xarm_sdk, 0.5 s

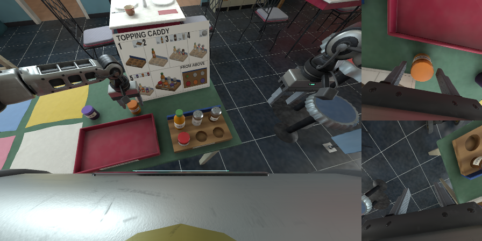R 378 -369 172, 0 0 -100, 0 100 0, 58. L 446 231 53, 0 0 -100, -22 98 0, 72. Base. Head 0 62. Camera 104 0 530, 47 0 -88, 0 -100 0
right.set_servo_cartesian([378.4, -369.5, 172.0, 180.0, 0.1, 180.0])
right.set_gripper_position(446)
left.set_servo_cartesian([446.0, 231.3, 52.6, 180.0, 0.0, -167.5])
left.set_gripper_position(558)
base.move(0.0, 0.0, 0.0)
head.move(0.0, 62.0)

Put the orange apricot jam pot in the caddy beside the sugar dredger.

left.set_servo_cartesian([446.1, 231.0, 53.3, 180.0, 0.0, -167.5])
left.set_gripper_position(417)
base.move(-0.1, 0.1, 0.0)
